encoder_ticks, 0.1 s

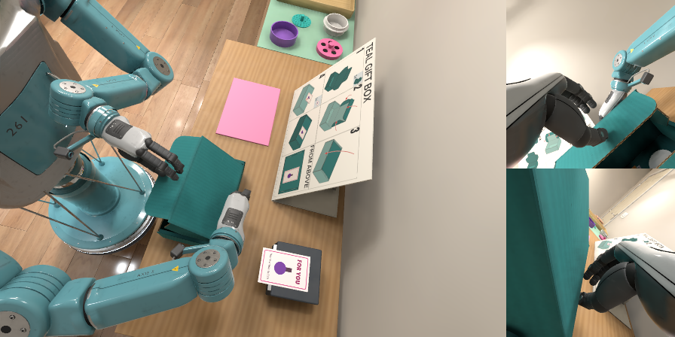R joints 72 21 -53 59 -79 64 111, 628 -61 68, 12 31 -94, 7 95 32, 25, tips 15 27 124, 21 67 125, 4 67 126. L joints 52 6 -72 129 -30 -94 56, 468 -56 192, 67 -17 -72, -70 17 -69, 40, tips 15 -20 124, 21 -74 125, 4 -75 125. Torso joints 223. Base. Camera 631 -239 691, 1 43 -90, 97 21 12
2869,2288,1446,2717,1153,2775,3307,25,15,27,124,21,67,125,4,67,126,2643,2121,1228,3520,1710,977,2683,40,15,-20,124,21,-74,125,4,-75,125,223,0,0,2048

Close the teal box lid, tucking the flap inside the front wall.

2868,2289,1446,2719,1152,2773,3307,25,15,27,124,21,67,125,4,67,126,2644,2118,1226,3518,1704,973,2681,40,15,-20,124,21,-74,125,4,-74,125,223,0,0,2048
